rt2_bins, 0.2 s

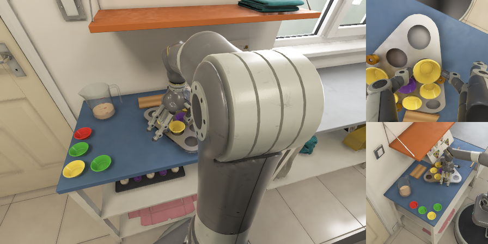R 462 -127 821, 1 4 -100, -1 100 4, 66, tips 0 -46 176, 30 113 167, 0 44 178, -30 110 167. Base. Head -31 42. Camera 11 113 1299, 63 -38 -67, -52 -86 0

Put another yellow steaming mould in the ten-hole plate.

0 129 127 128 128 128 128 169 128 128 128 128 128 128 128 128 128 128 128 128 128 128 128 128 128
